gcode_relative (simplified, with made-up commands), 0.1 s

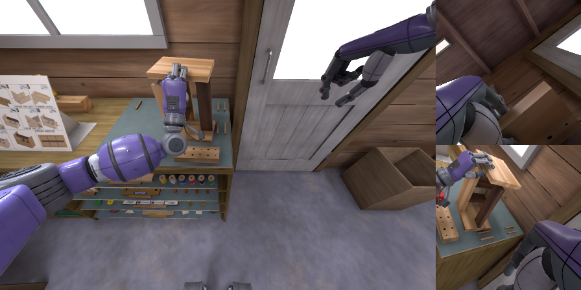R 442 -242 336, 0 0 -100, 82 58 0, 7, tips 15 31 125, 15 62 125, 6 44 75, -10 40 66. L 625 113 302, 99 -1 12, 12 6 -99, 12, tips 13 -33 124, 22 -60 125, 4 -59 125, -11 -43 56. Base. Head 1 49. Camera 161 1 501, 66 1 -75, 1 -100 0

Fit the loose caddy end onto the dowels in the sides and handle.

T2 G91 G1 X0.0 Y0.0 Z0.0 A0.0 B0.0 C0.0 S0.0
